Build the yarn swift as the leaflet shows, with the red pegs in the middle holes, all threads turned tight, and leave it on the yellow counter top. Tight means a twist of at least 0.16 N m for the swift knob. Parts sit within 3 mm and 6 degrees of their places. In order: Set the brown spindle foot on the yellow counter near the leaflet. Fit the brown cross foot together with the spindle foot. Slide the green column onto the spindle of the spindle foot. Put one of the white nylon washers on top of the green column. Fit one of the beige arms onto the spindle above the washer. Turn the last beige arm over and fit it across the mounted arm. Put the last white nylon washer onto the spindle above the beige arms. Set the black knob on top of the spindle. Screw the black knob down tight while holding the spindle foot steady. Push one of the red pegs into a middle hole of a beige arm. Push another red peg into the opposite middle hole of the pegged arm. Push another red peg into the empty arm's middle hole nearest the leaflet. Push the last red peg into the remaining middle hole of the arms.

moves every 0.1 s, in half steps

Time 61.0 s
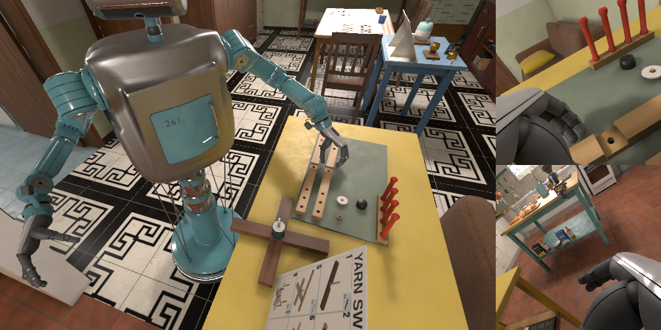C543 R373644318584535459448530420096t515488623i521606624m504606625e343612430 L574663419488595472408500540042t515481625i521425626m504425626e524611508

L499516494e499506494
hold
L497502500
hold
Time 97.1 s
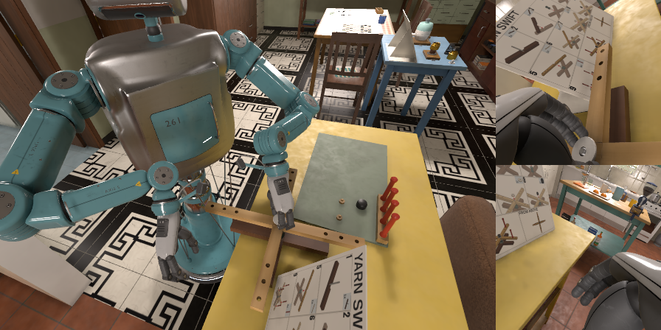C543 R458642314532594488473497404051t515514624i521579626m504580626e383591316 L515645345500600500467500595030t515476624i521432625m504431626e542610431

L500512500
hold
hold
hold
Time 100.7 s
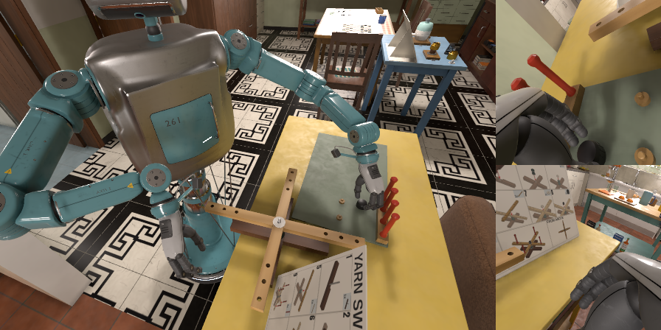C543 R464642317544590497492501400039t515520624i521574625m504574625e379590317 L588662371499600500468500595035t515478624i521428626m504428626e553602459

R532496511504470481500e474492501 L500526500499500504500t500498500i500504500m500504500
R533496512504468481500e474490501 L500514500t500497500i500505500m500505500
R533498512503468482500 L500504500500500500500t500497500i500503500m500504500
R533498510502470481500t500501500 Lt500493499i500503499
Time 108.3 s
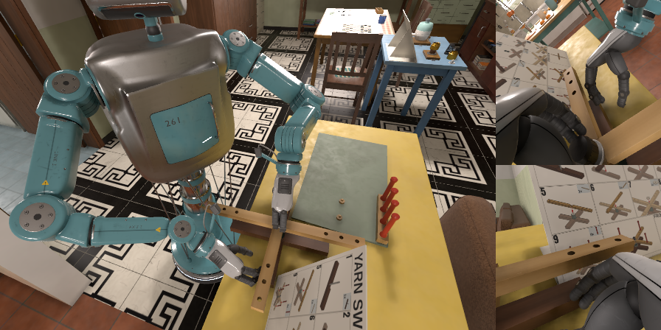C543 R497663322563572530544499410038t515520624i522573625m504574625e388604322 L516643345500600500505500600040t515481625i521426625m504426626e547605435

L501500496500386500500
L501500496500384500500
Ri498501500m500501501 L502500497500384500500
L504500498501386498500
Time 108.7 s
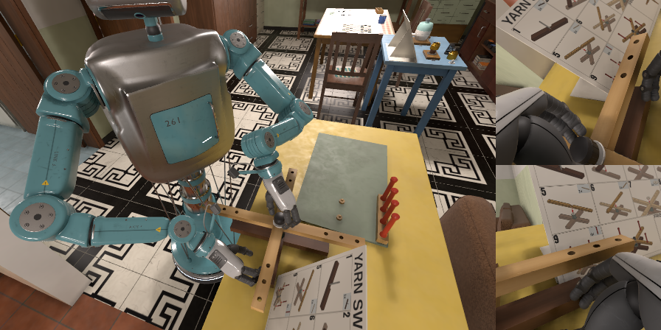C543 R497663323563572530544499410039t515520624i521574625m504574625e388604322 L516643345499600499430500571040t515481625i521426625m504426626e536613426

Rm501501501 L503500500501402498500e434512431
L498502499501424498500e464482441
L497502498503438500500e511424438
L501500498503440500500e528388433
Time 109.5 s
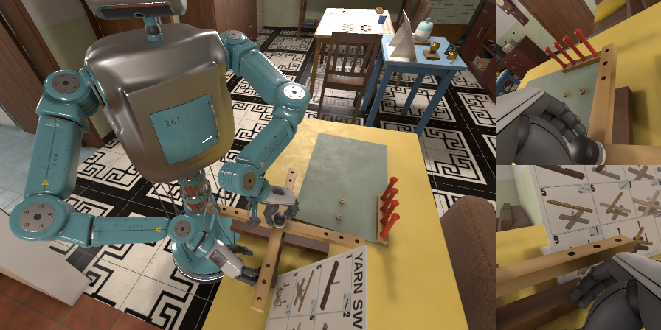C543 R497663323563572530544499410038t515520624i521574626m505574625e388604322 L516643344500600500412500453040t515481625i521426625m504426626e526586398

L502498501500386500500e438464453
L502500501500390500500e439480464
Rm499501500 L500500500499424502500
L500500500499468502500
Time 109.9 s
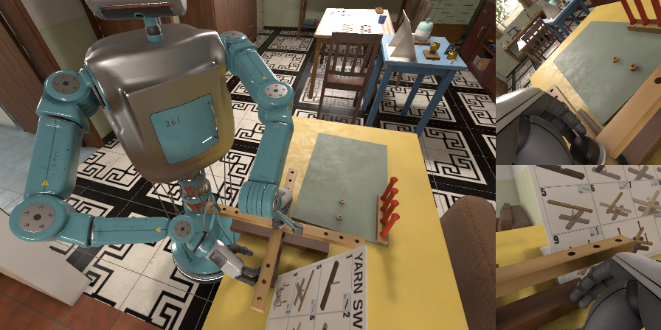C543 R497663322563572530544499410038t515520624i521573626m504574625e388604322 L516643345500600500458500409040t515481625i521426625m504426626e515581390

L502502501502494501500
hold
hold
L501500498500502500500t500494500i500504501m500505500
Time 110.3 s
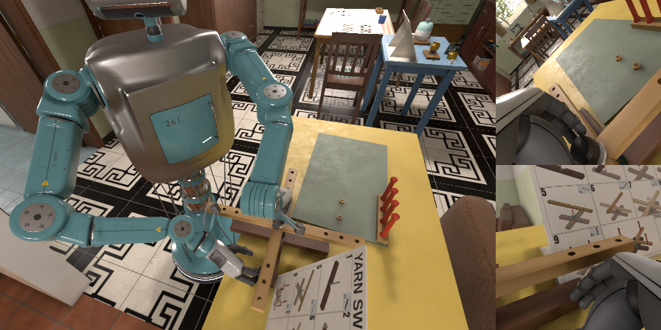C543 R497663322563572530544499410039t515520624i521573626m504574625e388604322 L516643345500600500458500409040t515481625i521426625m504426626e514581390

Ri499502500 L503502500t500493500i500509501
L503502500500504500500t500493500i500505500m500506500
L501502498500508500500t500494500i500507500m500506500
L501500498500520500500t500498499i500503499m500501499
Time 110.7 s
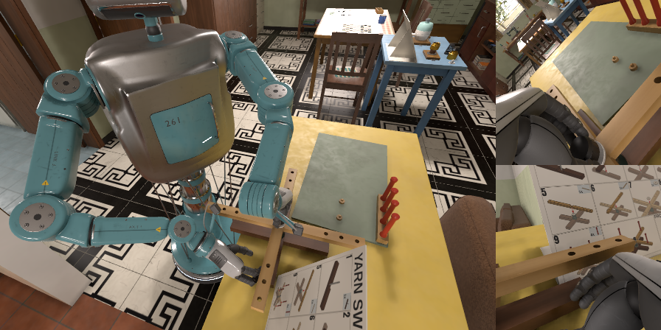C543 R497663323563572530544499410039t515520624i521574625m504574625e388604322 L517643345500600500454500411026t515475625i521433626m504433626e515581390

L501500498500536500500t500492498i500507498m500501499
Rm500500501 L501502498500566500500t501487496i500510497m501502498
L500500497500592500500t501485496
Rm501500500 L500500497500604500500t501484496i500511497m500503499e557470528
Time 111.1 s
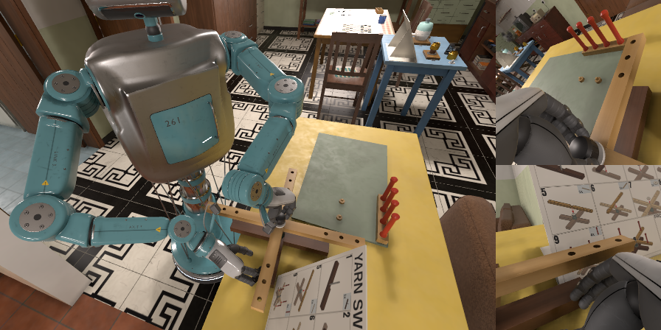C543 R497663323563572530544499410039t515520624i521574625m504574626e388605322 L516643344500600500415500447024t516473624i521435625m504433624e522579393

L500500500500604500500t501482495i499513496m500504499
L500500500500604500500t501480494i499514496m500505499
L500500500502606501500
L500500500502606501500t501481494i499513496
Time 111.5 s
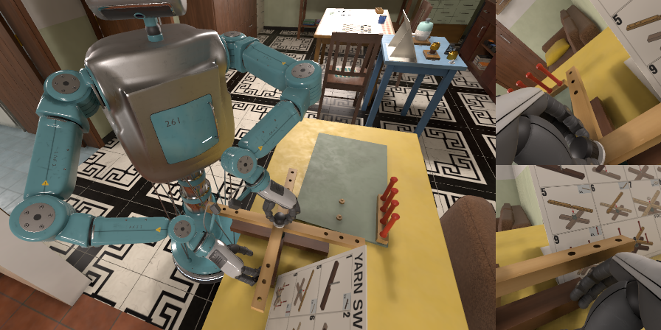C543 R497663323563572530544499410039t515520624i521574625m505574625e388605322 L516643344500600500402500522023t516473624i521435625m504434625e534572401

L500500500500606500500t501482495i499512496
L502500501500606500500t501483495m500503498e559472564
Rm499500500 L502500501499606502500i500511497m500503499
L502500501500606503500t500484496e548474569
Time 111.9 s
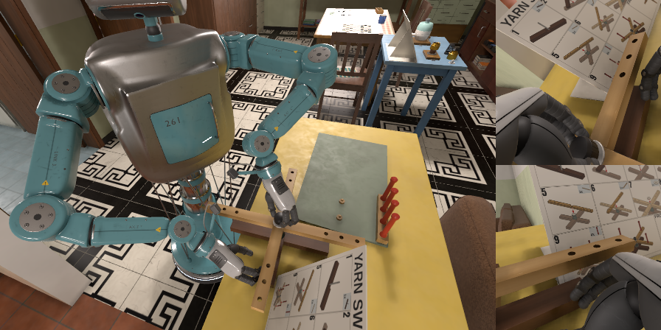C543 R497663323563572530544499410039t515520624i521574625m504574625e388604322 L516643345500600500446500584023t516473624i521435626m504434624e547567414

L502500501502604501500
L503502500502600501500e523468542
L502502501500596503500t500486496
Ri499501500 L503502500499578502500i499510497e492450497
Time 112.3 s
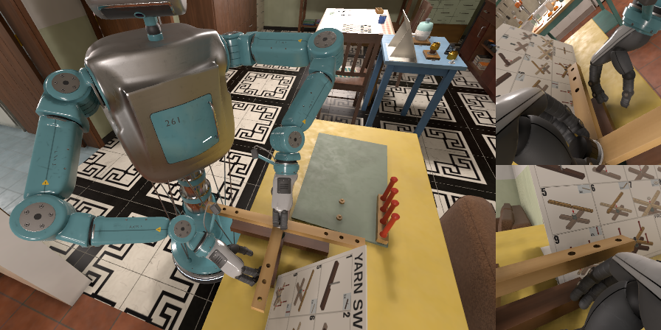C543 R497663323563572530544499410038t515520624i521574625m504574625e388604322 L515643345500600500515500599023t515472624i522435626m504433625e552560423

L504502498499554502500t501488497
L504500498500540500500t502488497e485466484
L504500495500536500500i499509497m500503499e502506501
Rm501500500 L502500497500538500500t501490497
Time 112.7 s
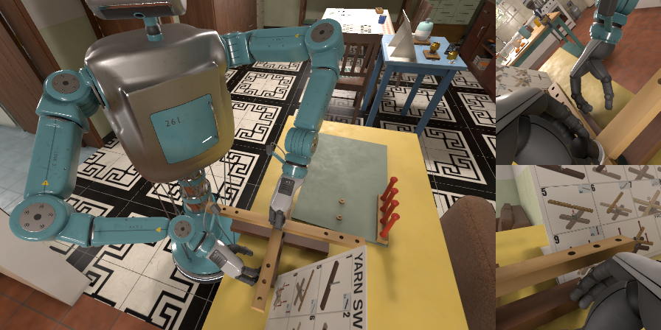C543 R497663323563572530544499410039t515520624i521574625m504574625e388604322 L516643345500600500544500590024t516473624i521435625m504434625e550555421

L501500498500544500500t500489497i499508498m500502499e524580525
L502500497500558500500t500487496i500509497e518604523
L504500498500570500500t500486496e500600503
L504500501500582500500t500482495i499512497m500503499
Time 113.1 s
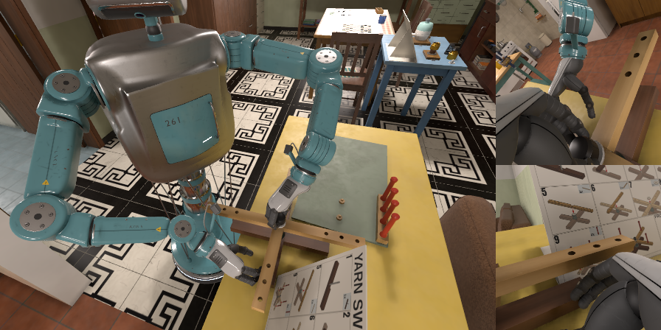C543 R497663323563572530544499410039t515520624i521574625m505574625e388604322 L516643345500600500578500563024t516473624i522435625m504434624e553573425

Rm499500500 L503500500500594500500t501480494i499514496m501504498
L501500498500604500500t501480494m501505498
L501500498500608500500i499515495e430514407
L501500498500608500500
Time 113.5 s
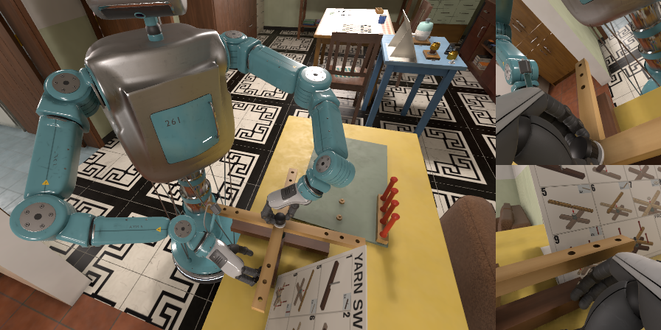C543 R497663323563572530544499410039t515520624i521574625m504574625e388604322 L517643346499600500600501493023t516473624i521435625m504434624e543580411

Ri499500501m500501500 L502502497501608498500t501481495i499514496
L500500497501588498500
L498500499500548497500
Lt501482495i499513496e484490485
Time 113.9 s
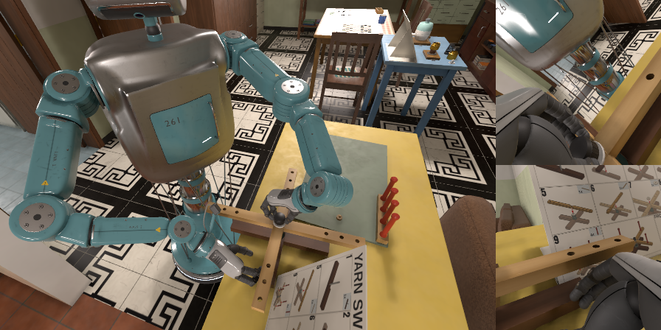C543 R497663322563572530544499410038t515520624i521573626m504574625e388604322 L517643345499600499584501446023t516473624i522436626m505434624e526581396

Lt501483495i499512496m500504499
Ri499501500 L500500497t500489497i499508497m500502499
L500500497501500498500t500490498i499508498m500502500
Lt500488497
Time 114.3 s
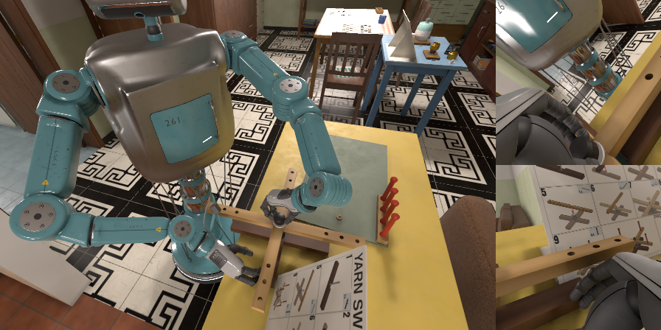C543 R497663322563572530544499410039t515520624i521574626m504574625e388604322 L517643345500600500584500446024t516473624i521435626m504434625e525580395

Lt501485496i499510497m500504499
Ri499501500m501499500 Lt501487497i499509497m500503499
Lt500495499i500503499m500501499
L501500498500498500500t500501500i500499500m500499500
Ri499501500 L501500498500496500500t500501500i500499500m500498500
L501500498500492500500t500502500i500498500m500498500
L501500498500482500500t500502500i500498500m500497500
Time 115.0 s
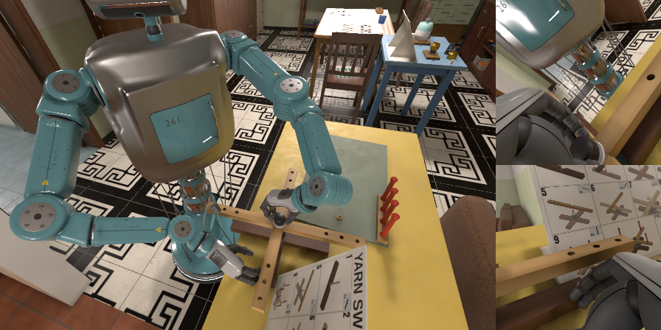C543 R497663322563572530544499410038t515520624i521574625m505573625e388604322 L517643345500600500586500448028t516476624i521433626m504432625e526580396

L500500500500468500500t500505500i500494500m500495500
L500500500500444500500t500505500i500493500m500495501
L500500500500422500500
L500500500500412500500t500501500e581490578
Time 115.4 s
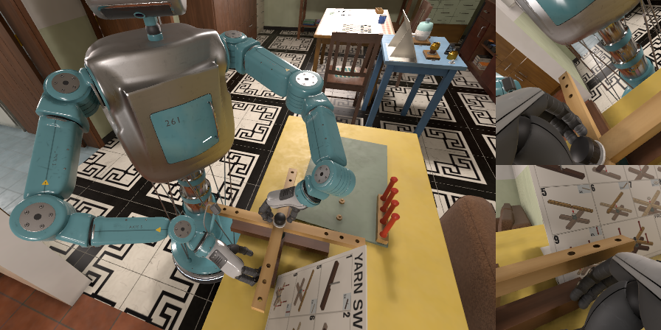C543 R497663322563572530544499410038t515520624i521574625m505573625e388604322 L516643345500600500599500484039t516480624i521427626m504427625e538580406

Rm499501500 L500500500500410500500
L500500500499408502500
L501500498499408502500e547474568
L501500498500410500500
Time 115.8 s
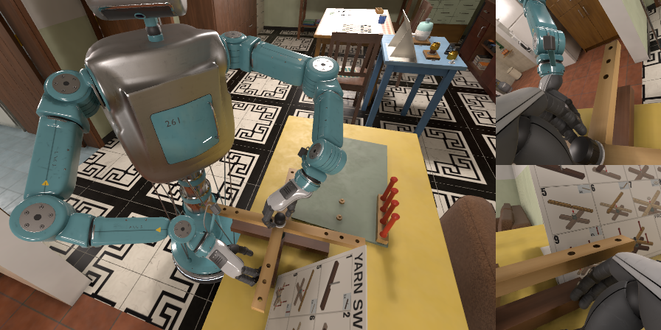C543 R497663323563572530544499410039t515520624i521574625m504574625e388604322 L516643345501600500587499549039t516480624i521426626m504427626e551576421

L500500497500416500500e520438530
Ri499500500 L498500499499442502500
hold
L501500498499494502500
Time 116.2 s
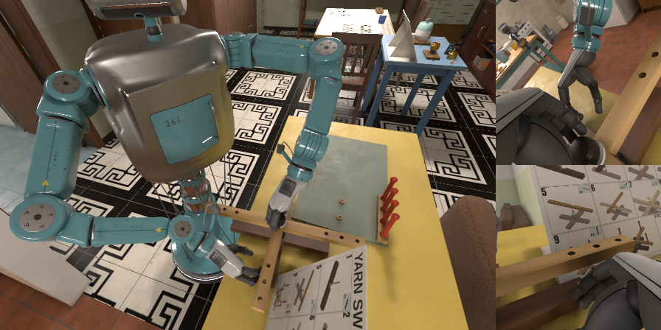C543 R497663323563572530544499410039t515520624i521574625m504574625e388605322 L516643345500600500560500580039t516480624i521426626m504427626e553567425

hold
hold
Rm501500500 L501502498500502500500t500495500i500505500m500505500
Lt500494500i500506500
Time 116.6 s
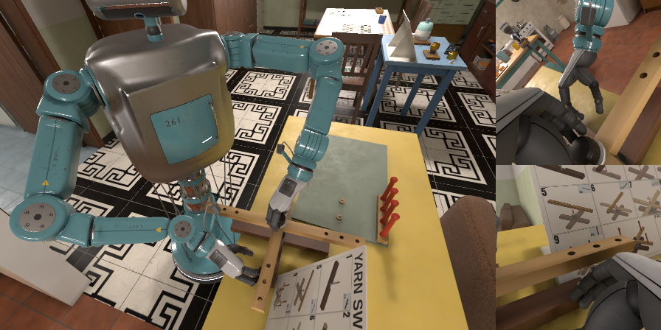C543 R497663323563572530544499410039t515520624i521574625m504574625e388604322 L516643345500600500560500580037t516479625i521427626m504427626e553567425

L500502500500504500500i500506500m500506500
L500502500500510500500t499495500i500506500m500506500
L500502500500520500500t500499500i500502500m500501500
L501502498500534500500t500493498i499505498m500502499
